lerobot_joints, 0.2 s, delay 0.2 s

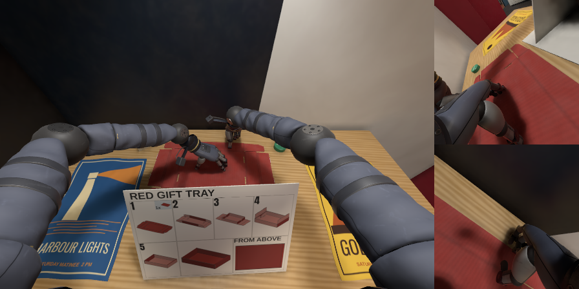R joints 75 2 -107 36 79 -52 45, 679 -58 810, -28 1 -96, 96 -4 -28, 24, tips 16 20 106, 16 74 108, 6 43 74, -10 40 66, -21 39 60. L joints 78 23 -112 72 127 -37 -67, 539 29 816, 1 -1 -100, 2 100 -1, 96, tips 15 12 123, 21 -106 124, 4 -107 125, -12 -107 122, -28 -104 102. Torso joints 731. Base. Head 0 49. Camera 125 1 1440, 66 0 -75, 0 -100 0
{"right_j1.pos": 75.0, "right_j2.pos": 2.4, "right_j3.pos": -106.7, "right_j4.pos": 36.2, "right_j5.pos": 79.1, "right_j6.pos": -52.2, "right_j7.pos": 45.5, "right_grip.pos": 25, "right_thumb_x.pos": 16.4, "right_thumb_y.pos": 19.9, "right_thumb_z.pos": 106.2, "right_index_x.pos": 16.4, "right_index_y.pos": 73.6, "right_index_z.pos": 107.7, "right_middle_x.pos": 6.2, "right_middle_y.pos": 43.4, "right_middle_z.pos": 74.4, "right_ring_x.pos": -9.9, "right_ring_y.pos": 40.2, "right_ring_z.pos": 66.2, "right_little_x.pos": -21.3, "right_little_y.pos": 39.3, "right_little_z.pos": 59.8, "left_j1.pos": 77.8, "left_j2.pos": 22.8, "left_j3.pos": -112.1, "left_j4.pos": 71.6, "left_j5.pos": 126.6, "left_j6.pos": -36.8, "left_j7.pos": -66.9, "left_grip.pos": 100, "left_thumb_x.pos": 15.1, "left_thumb_y.pos": 12.3, "left_thumb_z.pos": 123.0, "left_index_x.pos": 21.1, "left_index_y.pos": -105.7, "left_index_z.pos": 124.2, "left_middle_x.pos": 4.2, "left_middle_y.pos": -106.6, "left_middle_z.pos": 124.7, "left_ring_x.pos": -12.5, "left_ring_y.pos": -106.9, "left_ring_z.pos": 121.5, "left_little_x.pos": -28.1, "left_little_y.pos": -104.4, "left_little_z.pos": 102.2, "t1.pos": 731.5, "forward.pos": 0.0, "left.pos": 0.0, "turn_left.pos": 0.0, "pan.pos": -0.1, "tilt.pos": 48.8}

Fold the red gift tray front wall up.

{"right_j1.pos": 73.7, "right_j2.pos": 1.1, "right_j3.pos": -106.3, "right_j4.pos": 33.0, "right_j5.pos": 79.3, "right_j6.pos": -51.4, "right_j7.pos": 43.7, "right_grip.pos": 25, "right_thumb_x.pos": 16.3, "right_thumb_y.pos": 19.8, "right_thumb_z.pos": 106.2, "right_index_x.pos": 15.9, "right_index_y.pos": 73.0, "right_index_z.pos": 107.1, "right_middle_x.pos": 6.1, "right_middle_y.pos": 43.5, "right_middle_z.pos": 74.5, "right_ring_x.pos": -9.9, "right_ring_y.pos": 40.2, "right_ring_z.pos": 66.3, "right_little_x.pos": -21.0, "right_little_y.pos": 39.3, "right_little_z.pos": 59.9, "left_j1.pos": 77.6, "left_j2.pos": 20.9, "left_j3.pos": -113.6, "left_j4.pos": 69.3, "left_j5.pos": 125.9, "left_j6.pos": -37.7, "left_j7.pos": -65.8, "left_grip.pos": 100, "left_thumb_x.pos": 15.1, "left_thumb_y.pos": 12.0, "left_thumb_z.pos": 123.1, "left_index_x.pos": 21.1, "left_index_y.pos": -105.7, "left_index_z.pos": 124.2, "left_middle_x.pos": 2.8, "left_middle_y.pos": -100.9, "left_middle_z.pos": 126.6, "left_ring_x.pos": -12.5, "left_ring_y.pos": -106.9, "left_ring_z.pos": 121.5, "left_little_x.pos": -28.1, "left_little_y.pos": -104.4, "left_little_z.pos": 102.2, "t1.pos": 730.8, "forward.pos": -0.2, "left.pos": 0.0, "turn_left.pos": 0.0, "pan.pos": -0.1, "tilt.pos": 49.0}
